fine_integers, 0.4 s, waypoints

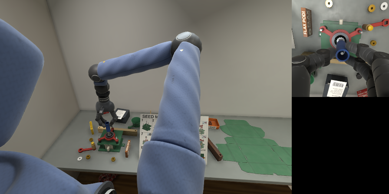R 622 130 201, -2 2 -100, -11 99 2, 16, tips 0 -19 176, 15 20 178, -15 19 178. Base. Camera 10 -239 798, 84 16 -51, 19 -98 -1
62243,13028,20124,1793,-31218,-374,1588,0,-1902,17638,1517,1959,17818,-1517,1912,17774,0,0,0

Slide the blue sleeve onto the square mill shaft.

62293,13040,17281,1796,-31254,-397,190,0,-804,17236,1517,974,17511,-1517,1022,17475,11,-10,-2
